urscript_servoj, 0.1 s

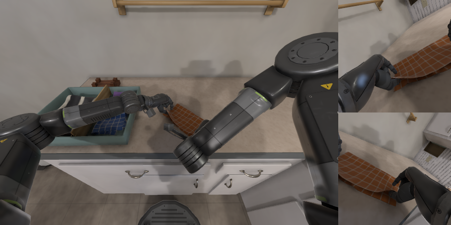R joints 116 12 -126 136 61 -111 168, 387 -145 28, 42 -17 -89, 64 -64 42, 8, tips 15 30 125, 15 63 125, 7 43 71, -10 41 64, -21 39 59. L joints 80 39 -85 102 61 -28 30, 533 0 28, 20 -40 -90, -64 64 -42, 5, tips 15 -32 124, 16 -61 125, 7 -42 71, -10 -41 63, -21 -39 58. Torso joints 306. Base. Head 0 42. Camera 91 1 435, 72 0 -69, 0 -100 0
servoj([2.0214, 0.2170, -2.1959, 2.3724, 1.0592, -1.9330, 2.9318]) # right
rq_move(233) # right
set_thumb([0.015, 0.030, 0.125]) # right
set_index([0.015, 0.063, 0.125]) # right
set_middle([0.007, 0.043, 0.071]) # right
set_ring([-0.010, 0.041, 0.064]) # right
set_little([-0.021, 0.039, 0.059]) # right
servoj([1.3936, 0.6776, -1.4905, 1.7752, 1.0654, -0.4916, 0.5212]) # left
rq_move(243) # left
set_thumb([0.015, -0.032, 0.124]) # left
set_index([0.016, -0.061, 0.125]) # left
set_middle([0.007, -0.042, 0.071]) # left
set_ring([-0.010, -0.041, 0.063]) # left
set_little([-0.021, -0.039, 0.058]) # left
set_torso([0.306])
set_base([0.000, 0.000, 0.0000])
set_head([0.0013, 0.7333])

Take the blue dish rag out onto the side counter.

servoj([2.0231, 0.2133, -2.1933, 2.3701, 1.0647, -1.9365, 2.9279]) # right
rq_move(223) # right
set_thumb([0.015, 0.028, 0.124]) # right
set_index([0.015, 0.066, 0.125]) # right
set_middle([0.007, 0.042, 0.073]) # right
set_ring([-0.010, 0.041, 0.066]) # right
set_little([-0.021, 0.039, 0.060]) # right
servoj([1.3901, 0.6772, -1.4824, 1.7806, 1.0467, -0.5030, 0.5423]) # left
rq_move(226) # left
set_thumb([0.015, -0.028, 0.124]) # left
set_index([0.016, -0.065, 0.125]) # left
set_middle([0.007, -0.043, 0.074]) # left
set_ring([-0.010, -0.040, 0.066]) # left
set_little([-0.021, -0.040, 0.058]) # left
set_base([0.000, 0.000, 0.0002])
